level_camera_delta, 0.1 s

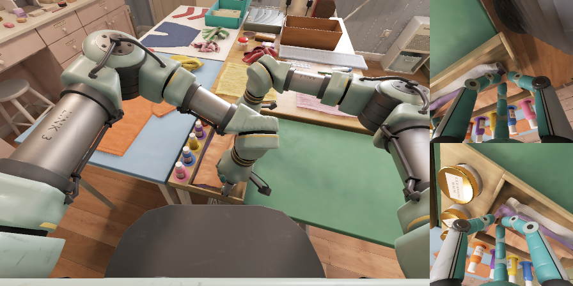R 84 503 465, -19 98 9, -29 3 -96, 11, tips 0 -21 147, 9 4 146, -8 3 146. L 32 502 249, -20 98 6, -29 0 -96, 10, tips 0 21 147, 9 -4 147, -8 -2 146. Base. Head 0 52. Camera 554, 0 79 62, 100 0 0

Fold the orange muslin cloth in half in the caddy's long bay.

R500500500500500500496t500500500i501501499m499503499 L500500500500500500490t500501499i495502498m504500498 B500500500
